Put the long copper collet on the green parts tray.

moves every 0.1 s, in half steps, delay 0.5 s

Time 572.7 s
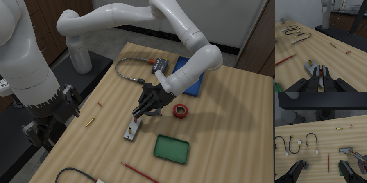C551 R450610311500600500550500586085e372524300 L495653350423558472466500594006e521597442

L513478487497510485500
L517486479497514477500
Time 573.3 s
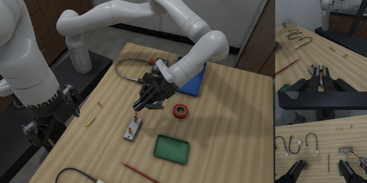C551 R450610311500600500550500586085e372524300 L496642349426562474470504595006e519590439

L524502475495518468500
L524506477495518468500
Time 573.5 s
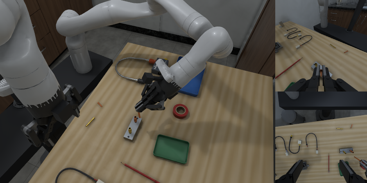C551 R450610311500600500550500586085e372524300 L499641346431569478477508597006e517587433

L524506477495518468500
L522510476495518468500
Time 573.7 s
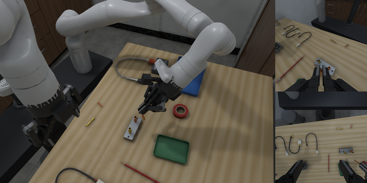C551 R450610311500600500550500586085e372524300 L501640343438576481485513598006e514583428

L522512476495518468500
L523514479493518468500
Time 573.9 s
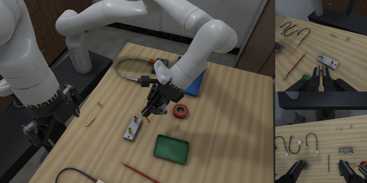C551 R450610311500600500550500586085e372524300 L504640341447583483494516599006e512580424

L521516480493518470500
L521518480493516470500
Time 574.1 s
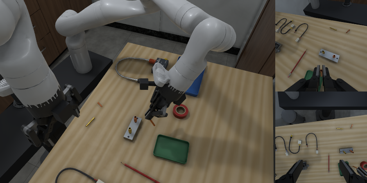C551 R450610311500600500550500586085e372524300 L507641338456588485503518598006e509578421

L519520480495516468500e484472500
L519522482495518468500e483472502
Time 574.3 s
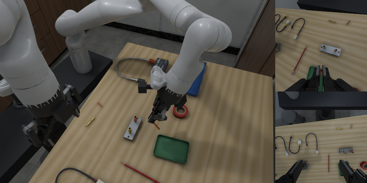C551 R450610311500600500550500586085e372524300 L509642335466593486512519597006e507575419

L516524483495518470500
L517530488493518470500
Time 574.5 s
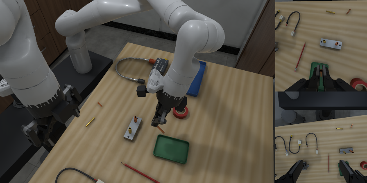C551 R450610311500600500550500586085e372524300 L512644333476596485522520596006e506573419

L515530489493518468500
L512532491493518468500
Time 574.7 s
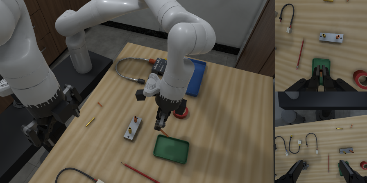C551 R450610311500600500550500586085e372524300 L514647331487598485530519594006e504570419

L508532492495518470500
L507532495495518470500
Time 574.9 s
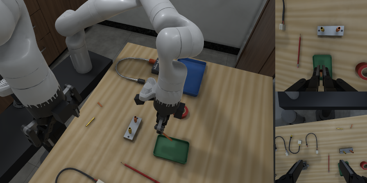C551 R450610311500600500550500586085e372524300 L516650329497599484539516591006e503568419

L505530495493516470500
L502524498493514476500
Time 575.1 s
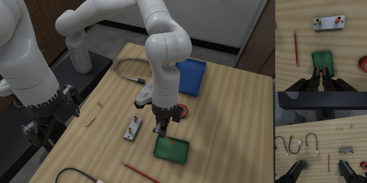C551 R450610311500600500550500586085e372524300 L518653327508598481547513587006e502566420

L500518500496510483500
L502510502
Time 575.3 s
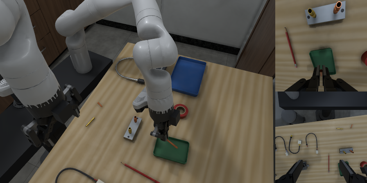C551 R450610311500600500550500586085e372524300 L519657326518596478555509583006e501564421

L498502500500502498500
hold
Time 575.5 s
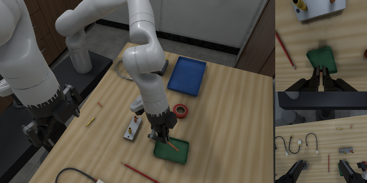C551 R450610311500600500550500586085e372524300 L520660326527593474561504579006e500562421

L500502500500500500500
hold
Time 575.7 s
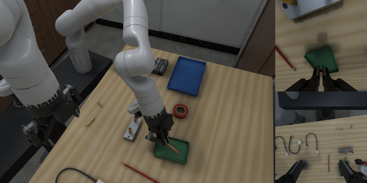C551 R450610311500600500550500586085e372524300 L520662326532591472564502577006e499561421

hold
L502514500
